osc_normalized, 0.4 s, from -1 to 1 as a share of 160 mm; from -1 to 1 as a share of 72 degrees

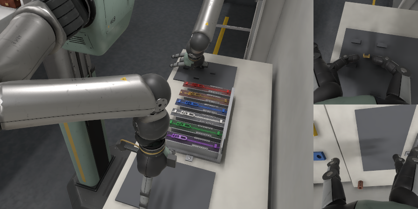R 378 -388 122, 1 1 -100, 1 100 1, 126, tips 0 -76 145, 23 101 130, 0 74 147, -23 103 129. L 331 338 15, -11 62 -78, 99 10 -6, 27, tips 0 23 129, 23 -103 129, 0 -21 131, -23 -103 129. Base. Camera 511 -760 761, -23 70 -67, 95 31 0

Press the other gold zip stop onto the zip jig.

[0.000, 0.000, 0.000, 0.000, 0.000, 0.000, -1.00, 0.000, 0.000, 0.000, 0.000, 0.000, 0.000, 0.000, 0.000, 0.000, 0.000, 0.000, 0.000, 0.001, 0.001, -0.007, 0.000, 0.000, 0.000, 0.67, 0.000, -0.023, 0.000, 0.000, 0.000, 0.000, 0.000, 0.023, 0.001, 0.000, 0.000, 0.000, 0.000, 0.000, 0.000]
